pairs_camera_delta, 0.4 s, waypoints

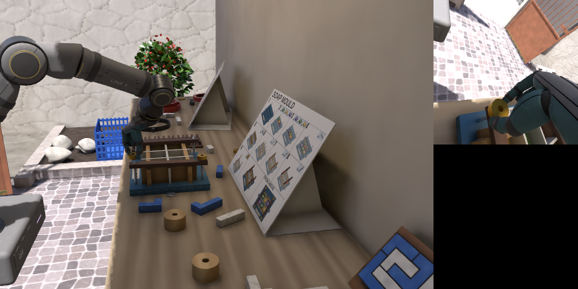R -230 27 1087, 1 95 31, -78 -19 59, 12, tips 14 23 105, 13 58 105, 5 38 53. Base. Camera 490, 0 -95 -32

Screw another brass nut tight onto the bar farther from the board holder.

position x=-2 y=-6 z=+15 rotation rx=+0.4 ry=-3.4 rz=-1.3 grip=-12 thumb thumb_x=+2 thumb_y=+16 thumb_z=-4 index index_x=+2 index_y=-15 index_z=-4 middle middle_x=+0 middle_y=+0 middle_z=+1 | base forward=+0 left=+0 turn_left=+0.0
